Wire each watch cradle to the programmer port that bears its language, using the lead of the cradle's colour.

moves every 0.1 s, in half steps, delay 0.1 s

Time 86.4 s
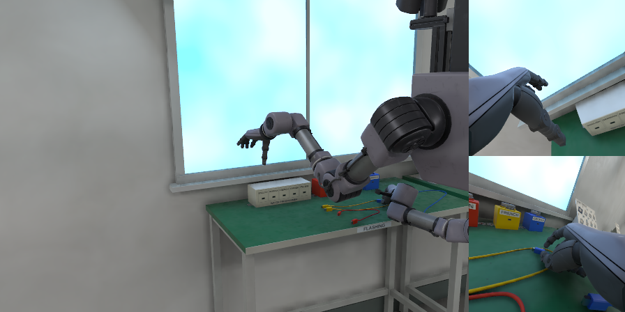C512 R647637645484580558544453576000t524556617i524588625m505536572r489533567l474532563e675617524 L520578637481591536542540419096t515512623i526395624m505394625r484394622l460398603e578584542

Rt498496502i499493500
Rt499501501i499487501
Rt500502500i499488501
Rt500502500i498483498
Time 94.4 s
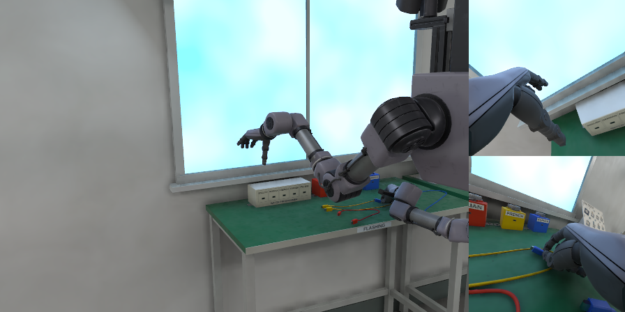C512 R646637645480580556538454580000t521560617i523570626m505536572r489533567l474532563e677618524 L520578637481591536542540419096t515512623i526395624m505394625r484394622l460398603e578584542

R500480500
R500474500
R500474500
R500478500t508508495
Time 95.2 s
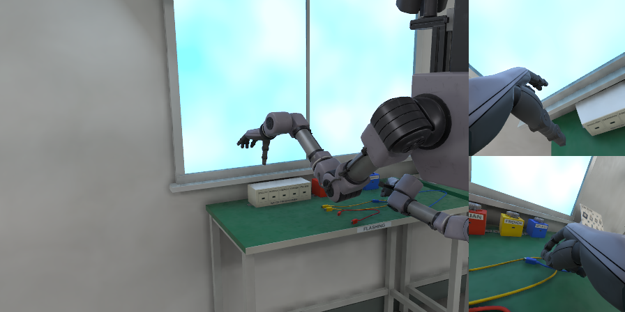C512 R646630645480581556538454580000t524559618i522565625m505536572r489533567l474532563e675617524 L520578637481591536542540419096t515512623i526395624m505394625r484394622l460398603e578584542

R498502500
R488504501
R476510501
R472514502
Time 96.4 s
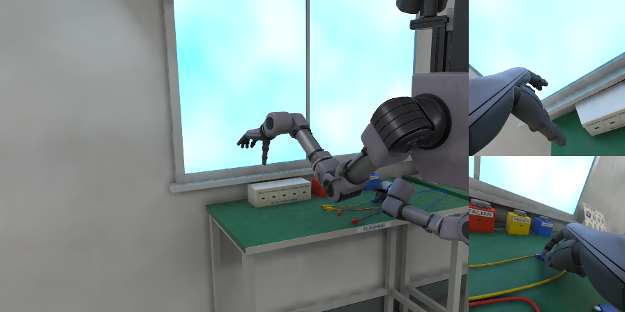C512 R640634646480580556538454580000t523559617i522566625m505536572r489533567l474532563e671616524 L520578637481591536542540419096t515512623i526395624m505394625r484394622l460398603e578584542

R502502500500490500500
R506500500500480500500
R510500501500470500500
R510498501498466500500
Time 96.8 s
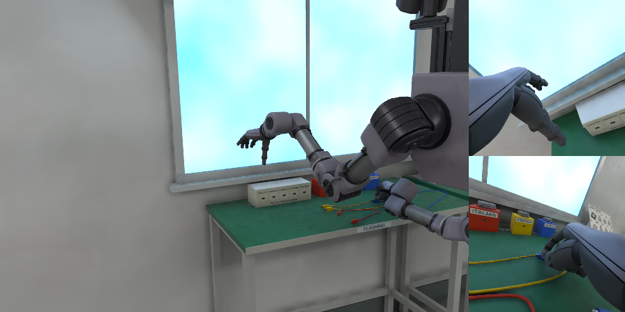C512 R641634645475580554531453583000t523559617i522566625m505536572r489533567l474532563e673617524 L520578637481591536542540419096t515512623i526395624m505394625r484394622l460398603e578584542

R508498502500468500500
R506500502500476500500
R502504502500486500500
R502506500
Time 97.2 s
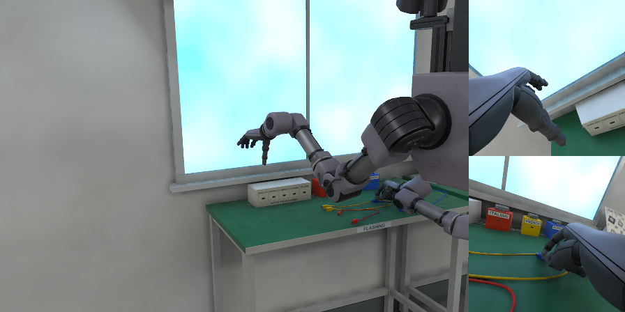C512 R642634646465580548513454588000t523559617i522566625m505536572r489533567l474532563e681618525 L520578637481591536542540419096t515512623i526395624m505394625r484394622l460398603e578584542

R500506496
R497502490
R497500488
R497502488
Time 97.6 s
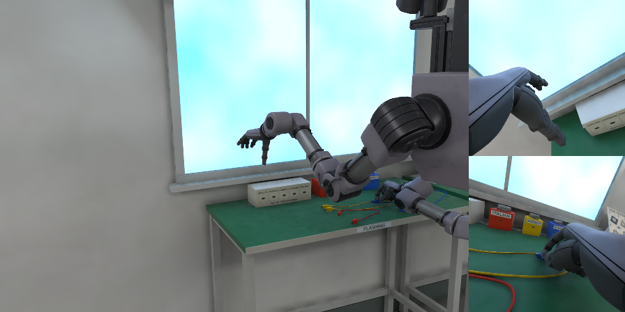C512 R642634645464580548512453588000t523559617i522566625m505536572r489533567l474532563e682618524 L520578637481591536542540419096t515512623i526395624m505394625r484394622l460398603e578584542

R497502488
R497504486
R497506488
R497508490
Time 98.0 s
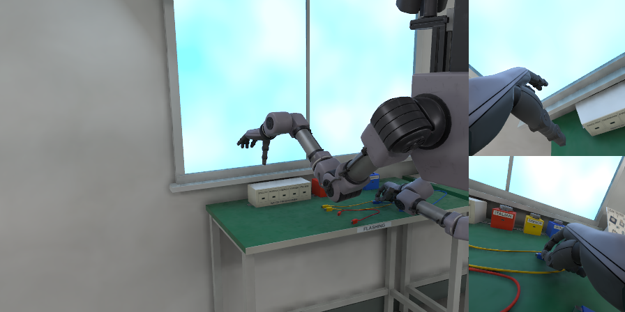C512 R641634642464580548512453588000t524559617i522566625m505536572r489533567l474532563e681618522 L520578637481591536542540419096t515512623i526395624m505394625r484394622l460398603e578584542

R498508492
hold
hold
hold
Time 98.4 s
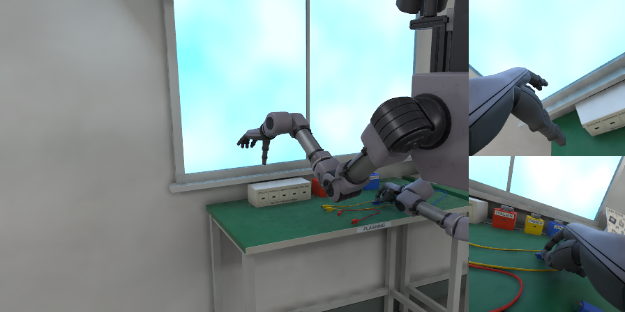C512 R641635641464580548512453587000t524559617i522566625m505536572r489533567l474532563e680618521 L520578637481591536542540419096t515512623i526395624m505394625r484394622l460398603e578584542

hold
hold
R500498498
R500490500498502500500
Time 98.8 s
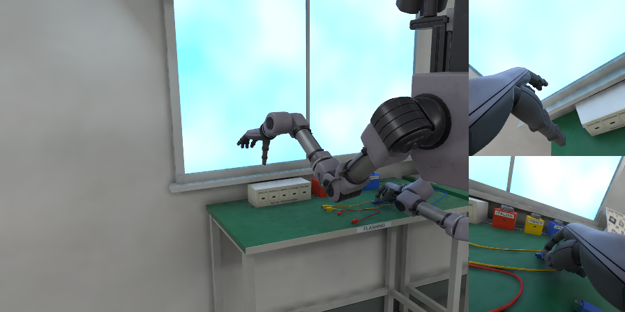C512 R641635641464580548512453587000t524559617i522566625m505536572r489533567l474532563e680618520 L520578637481591536542540419096t515512623i526395624m505394625r484394622l460398603e578584542

R502484502492506498500
R504480506484510499500
R507482510476516497500
R509486512472520496500
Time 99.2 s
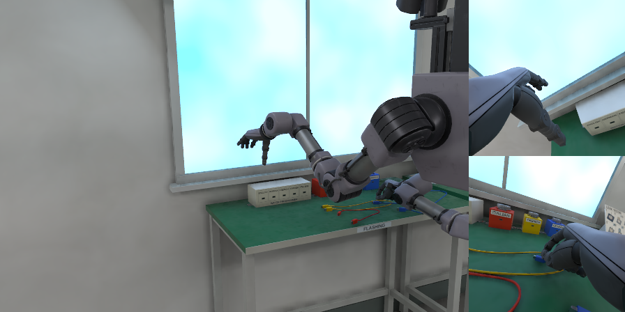C512 R642632642467584543517460590000t524559617i522566625m505536572r489533567l474532563e678618522 L520579637481591536542540419096t515512623i526395624m505394625r484394622l460398603e578584542

R509490510470520496500
R508490508468522496500
R511490509468522496500
R511492509468522494500
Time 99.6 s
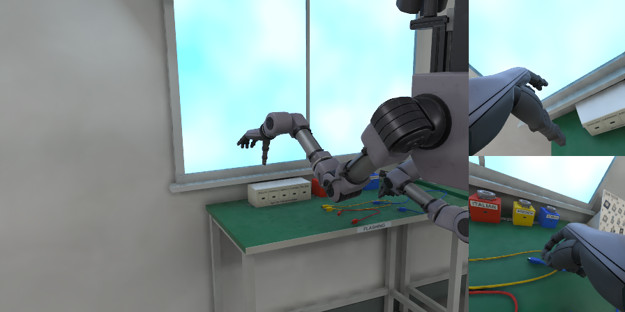C512 R644630643475593528530480593000t524559617i522566625m505536572r489533567l474532563e671616531 L520579637481591536542540419096t515512623i526395624m505394625r484394622l460398603e578584542

R511492509470520494500
R509490510470520496500
R509492510468520496500
R511492511468520496500
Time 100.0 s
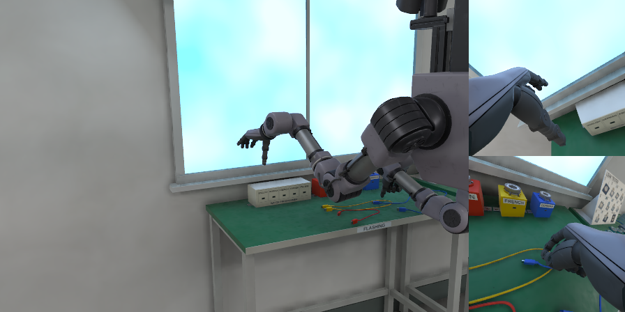C512 R646628644480597510543499590000t524559617i522566625m505536572r489533567l474532563e667614543 L520578637481591536542541419096t515512623i526395624m505394625r484394622l460398603e578584542

R513492511468522496500
R511492509470520496500
R508492508474518495500
R506494506480514495500
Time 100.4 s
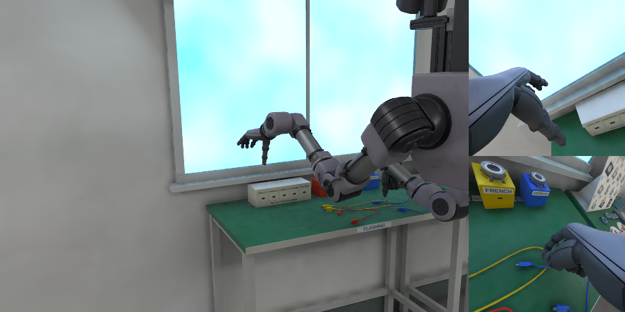C512 R649627645483598491556517581000t524559617i522566625m505536572r489533567l474532563e665609557 L520578637481591536542541419096t515512623i526395624m505394625r484394622l460398603e578584542

R504498504
hold
R500500500500500500500
R500500500
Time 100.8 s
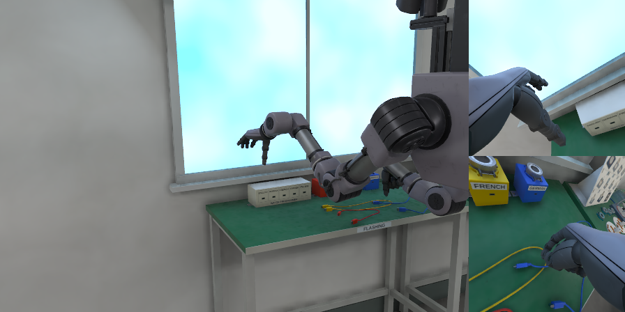C512 R649626646484598485560521577000t524559617i522566625m505536572r489533567l474532563e664606562 L520578637481591536542540419096t515512623i526395624m505394625r484394622l460398603e578584542

Rt499488505i501506501
Rt499485506i501513501
Rt499486505
Ri501509500
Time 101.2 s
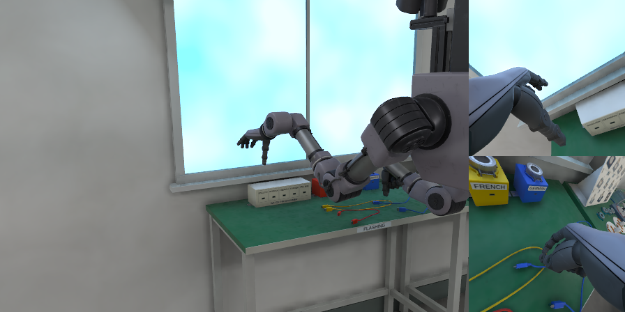C512 R649626646484598485560521577000t523549622i523574626m505536572r489533567l474532563e664606562 L520578637481591536542540419096t515512623i526395624m505394625r484394622l460398603e578584542

hold
Ri500502500
hold
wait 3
R498502498504494502500
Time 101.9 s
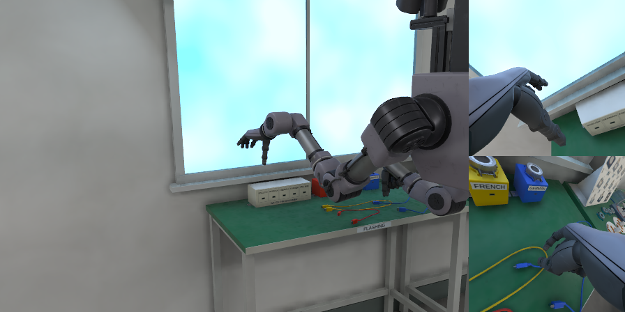C512 R649626646484598485560521577000t523544623i523580626m505536572r489533567l474532563e664606562 L520578637481591536542540419096t515512623i526395624m505394625r484394622l460398603e578584542

R498504496510488503500
R496506492518480507500
R496506492525474509500
R495508490525472509500
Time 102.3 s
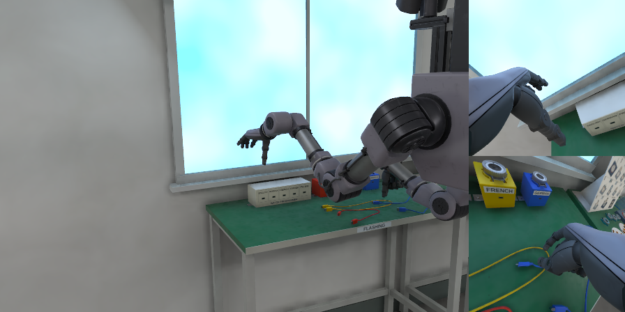C512 R648627645482598493551516585000t523544623i523580626m505536572r489533567l474532563e666609558 L520578637481591536542540419096t515512623i526395624m505394625r484394622l460398603e578584542

R496508492525472509500
R494508492527472511500
R494508492527472511500
R496508492526472509500
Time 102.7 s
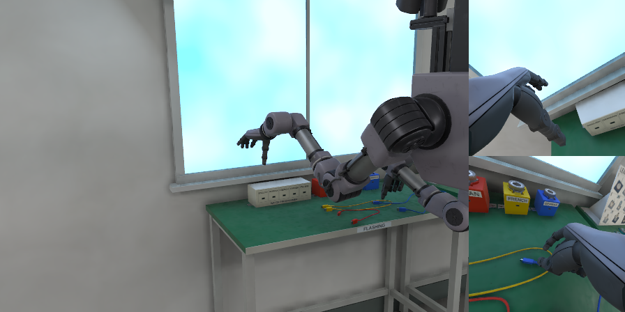C512 R647629644476597506532502595000t523544623i523580626m505536572r489533567l474532563e671614547 L520578637481591536542540419096t515512623i526395624m505394625r484394622l460398603e578584542

R496508492526472509500
R496508492527472511500
R496510492525472511500
R496514496521478509500
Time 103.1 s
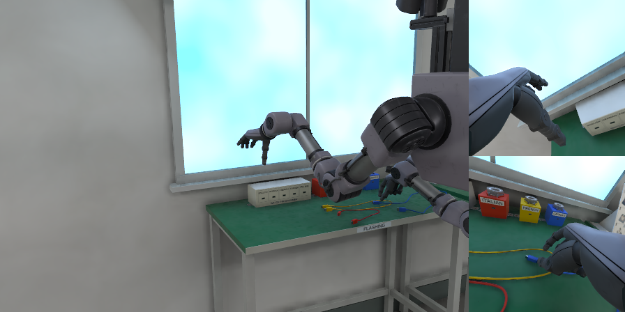C512 R646630643467593519512485598000t523544623i523580626m505536572r489533567l474532563e680617538 L520578637481591536542540419096t515512623i526395624m505394625r484394622l460398603e578584542

R494518500514486505500
R494522502508492504500
R496520504
R498514504
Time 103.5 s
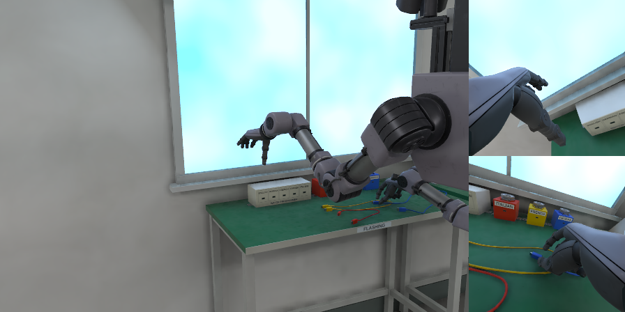C512 R644634643462590523504476597000t523544623i523580626m505536572r489533567l474532563e686618533 L520578637481591536542540419096t515512623i526395624m505394625r484394622l460398603e578584542

R500508504
R500508502t499499501
Rt498497501
Rt497496501
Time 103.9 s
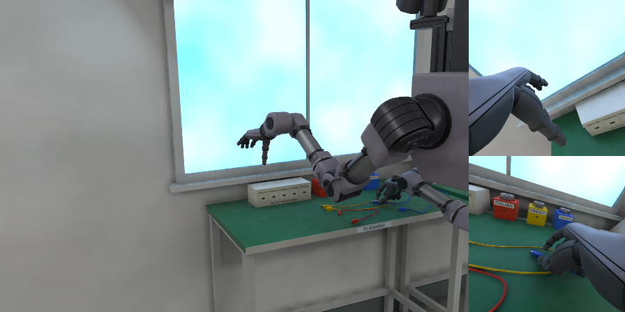C512 R644635644462589524504476597000t524546622i523580626m505536572r489533567l474532563e687618534 L520578637481591536542540419096t515512623i526395624m505394625r484394622l460398603e578584542

Rt496495501
Rt495494502i499494500
Ri499492502
Rt495497502i498483497
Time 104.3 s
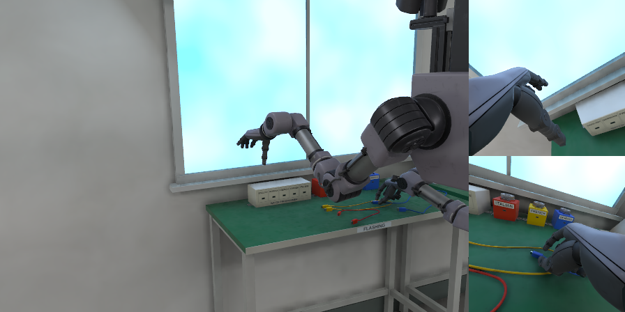C512 R644635644461589524504476597000t523545622i523577626m505536572r489533567l474532563e687618534 L520578637481591536542540419096t515512623i526395624m505394625r484394622l460398603e578584542

Rt496499501i499483497
R502508498i499483495
Rt498497502i499484494
Rt499496502i499484494
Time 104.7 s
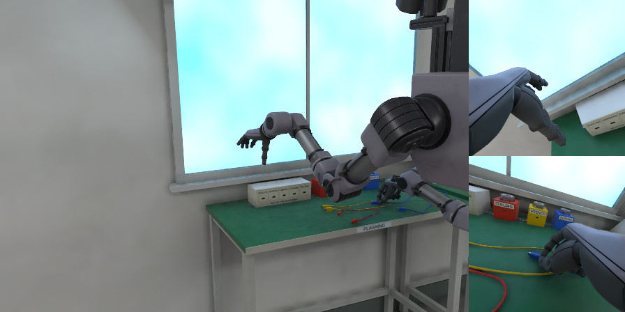C512 R644634644461589524504476597000t522546622i522559623m505536572r489533567l474532563e686618534 L520578637481591536542541419096t515512623i526395624m505394625r484394622l460398603e578584542

Rt500494502i499485493
Rt500494502i499485492
Rt501494501i499485492
Rt500496500i499486491
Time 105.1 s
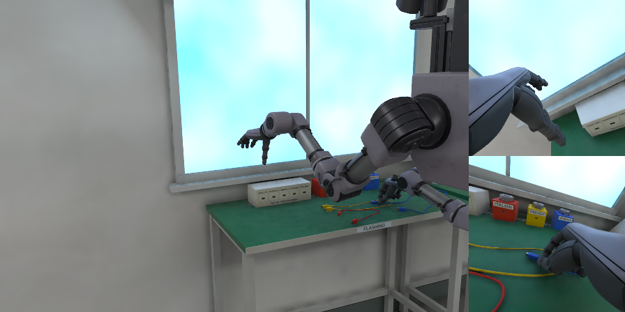C512 R645634645462589524504475597000t523543624i521551620m505536572r489533567l474532563e687618534 L521578638481591536542541419096t515512623i526395624m505394625r484394622l460398603e578584542

Rt499498499i499486491
Rt498501499i499486491
R500510494t497505499i499487491
R500504494t496506499i499487491
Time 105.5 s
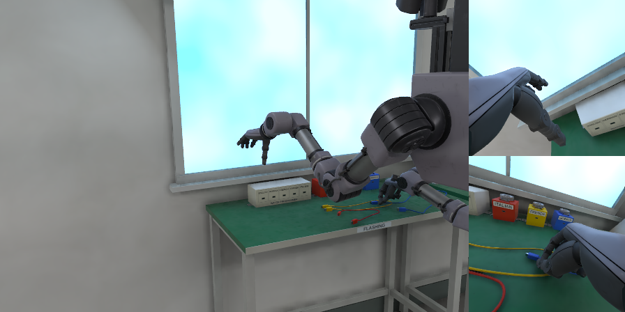C512 R644634645462589524504475597000t523540623i521548618m505536572r489533567l474532563e687618534 L520578637481591536542541419096t515512623i526395624m505394625r484394622l460398603e578584542

R500496494t495506499
R500486494496500500500t497506499
R502476494494500504500t501507498
R502472494490500507500i499488492
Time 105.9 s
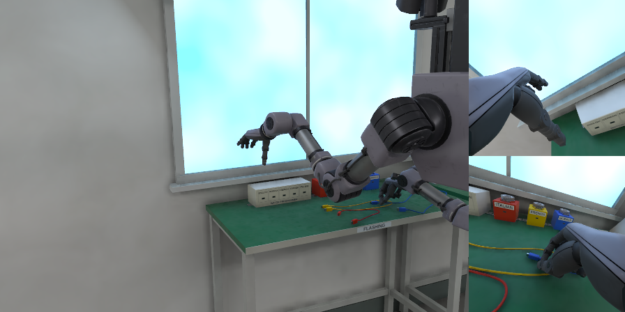C512 R644632643461589522504477597000t520537625i521546617m505536572r489533567l474532563e686618534 L520579637481591536542540419096t515512623i526395624m505394625r484394622l460398603e578584542

R502478492486500507500i499489492
R502490492490500505500
R500496496
Ri499489492
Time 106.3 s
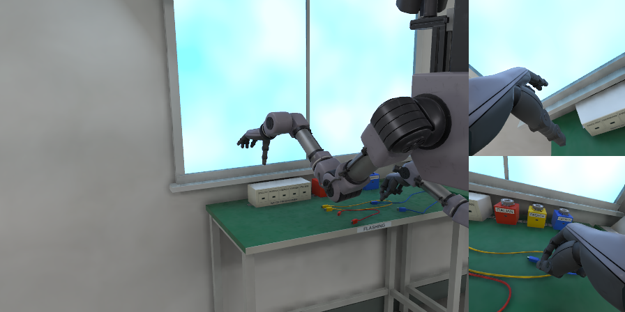C512 R644628642458589517505484599000t521537625i520545616m505536572r489533567l474532563e688618537 L520578637481591536542541419096t515512623i526395624m505394625r484394622l460398603e578584542

R500500500
Rt502513496i500501503
Rt503521492i501515507
Rt503520492i501516507
Ri501516506
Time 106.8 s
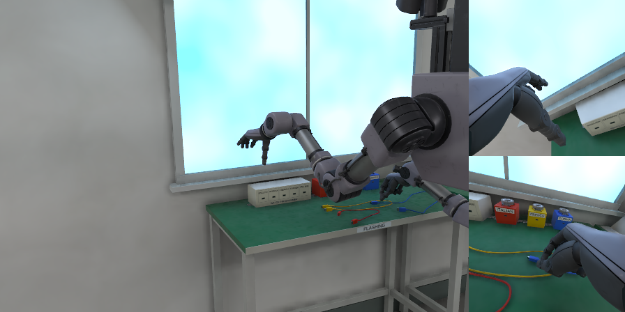C512 R644628642458589516505484599000t522541624i521550620m505536572r489533567l474532563e688618537 L520578637481591536542540419096t515512623i526395624m505394625r484394622l460398603e578584542

Ri501516503
Ri501514502
Ri501513501
Ri501512500
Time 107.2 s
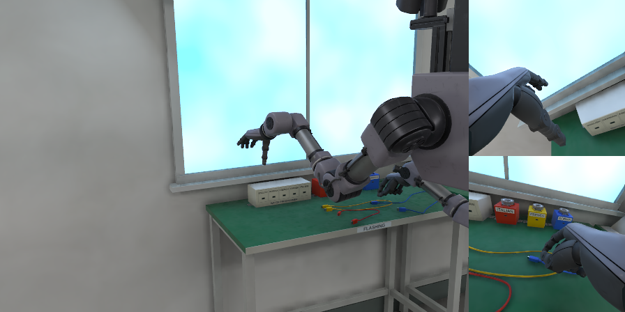C512 R644628642458589516505484599000t524557617i523573626m505536572r489533567l474532563e688618537 L520578637481591536542540419096t515512623i526395624m505394625r484394622l460398603e578584542

Ri501511499
hold
hold
R494506498506500502500
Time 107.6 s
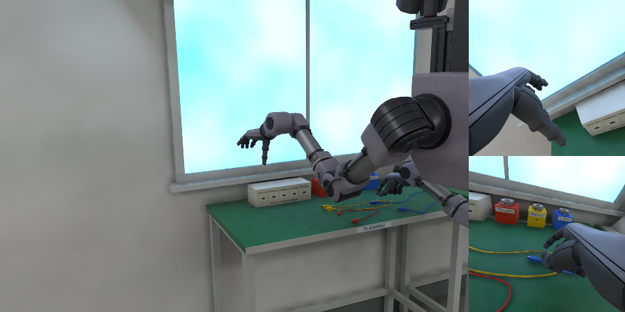C512 R644628642458589516505484599000t524557617i524587626m505536572r489533567l474532563e688618537 L520578637481591536542540419096t515512623i526395624m505394625r484394622l460398603e578584542

R490512495514500501500
R483520489522500501500
R479524489526498503500
R481528491522498503500
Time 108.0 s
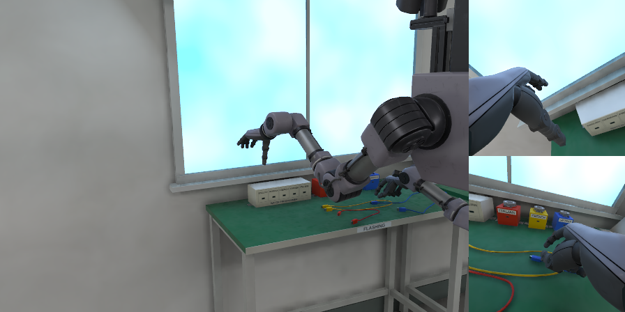C512 R643630641457587524505475597000t524557617i524588626m505536572r489533567l474532563e686618531 L520578637481591536542540419096t515512623i526395624m505394625r484394622l460398603e578584542

R486528497514500501500
R490522503
R494516504
R498510504
